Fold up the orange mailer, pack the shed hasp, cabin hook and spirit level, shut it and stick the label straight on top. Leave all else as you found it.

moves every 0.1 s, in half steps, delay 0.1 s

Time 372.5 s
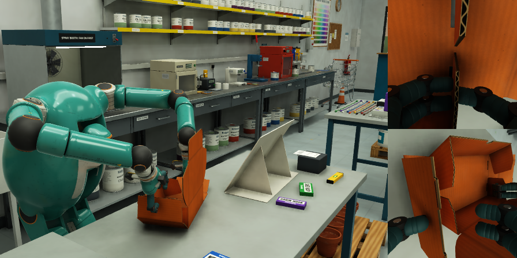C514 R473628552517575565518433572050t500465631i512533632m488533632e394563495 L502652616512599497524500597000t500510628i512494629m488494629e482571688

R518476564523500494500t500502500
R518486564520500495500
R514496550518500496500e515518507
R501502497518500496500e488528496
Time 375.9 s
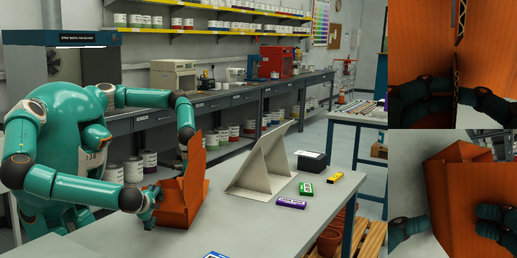C514 R470640552521550584512414549049t500466631i512533632m488533632e386589495 L501652616512599497525500597000t500510628i512494629m488494629e483571688

R495502553494500502500i500501500
R495506544487500505500
R496506536479500505500
R497508527471500508500e525452500
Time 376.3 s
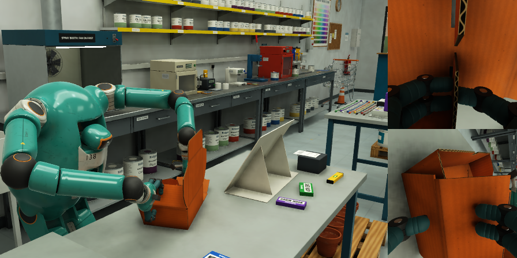C514 R469639563520555581514416553049t500466631i512533632m488533632e387588495 L501652616512599497525500597000t500510628i512494629m488494629e483571688

R497508516469500509500
R499504509480500505500
R499504504492500503500i500501501
L495522504
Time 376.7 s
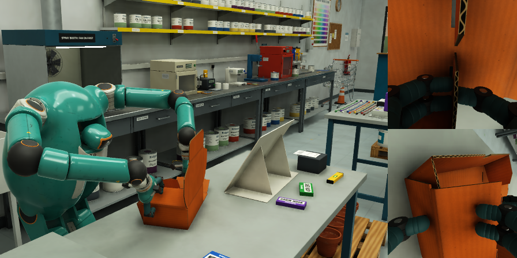C514 R468640566518570569517429568049t500466631i512533631m488533632e392579495 L501652616512599497525500597000t500509628i512494629m488494629e483571687

hold
R498504501498502501500t500498503i500505507m500504506 L496520506
R493500498492512503500t500494510i500509515m500508514
R486498496486524507500t500491513i500509515m500508514
